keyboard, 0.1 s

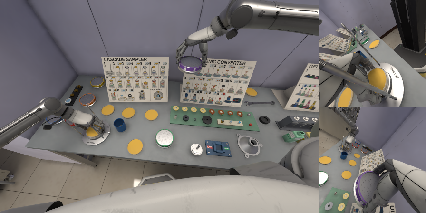R 142 321 481, 0 100 0, -94 0 35, 97, tips 9 -5 134, 26 107 136, 7 108 136, -11 104 131. L -385 639 297, 2 100 0, -100 2 5, 79, tips 11 -3 134, 25 -97 136, 7 -99 135, -11 -94 131. Base. Camera 1483, 0 81 59, 100 0 0

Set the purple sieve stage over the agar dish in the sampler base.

R> x15 ring 0 -1 1 L> d1 x15
